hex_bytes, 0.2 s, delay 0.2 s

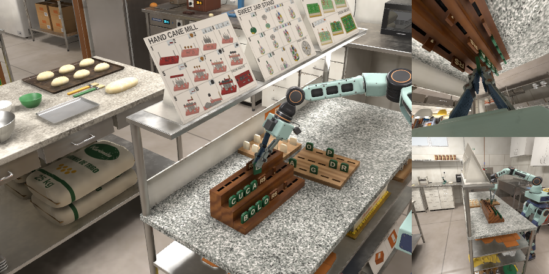R 165 857 1377, -48 86 -20, 45 4 -89, 8. Base. Camera 1046, -2 48 88, 100 4 0

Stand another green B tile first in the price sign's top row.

5F17C68F27677F06E4FFF800800800
